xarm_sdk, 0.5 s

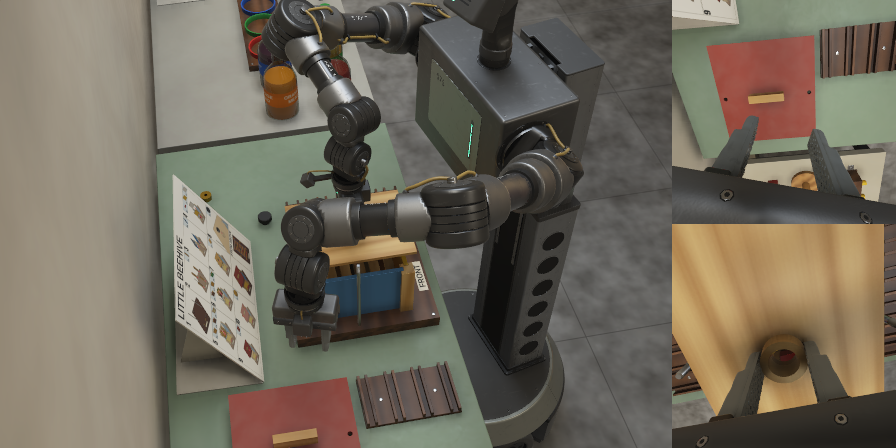R 389 31 1011, 0 -1 -100, -22 -98 1, 40. L 598 337 1088, 0 0 -100, -85 53 0, 50. Base. Camera 868 1213 2382, -24 -64 -73, -92 38 -3
right.set_servo_cartesian([389.5, 30.9, 1010.6, 179.5, -0.2, -12.8])
right.set_gripper_position(310)
left.set_servo_cartesian([598.4, 337.0, 1087.7, 179.9, -0.1, -121.8])
left.set_gripper_position(388)
base.move(0.0, 0.0, 0.0)

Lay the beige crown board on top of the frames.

right.set_servo_cartesian([389.8, 29.3, 967.0, 180.0, -0.3, -12.4])
right.set_gripper_position(2)
left.set_servo_cartesian([598.5, 336.1, 1088.0, 179.9, 0.0, -121.8])
base.move(0.1, 0.0, 0.0)
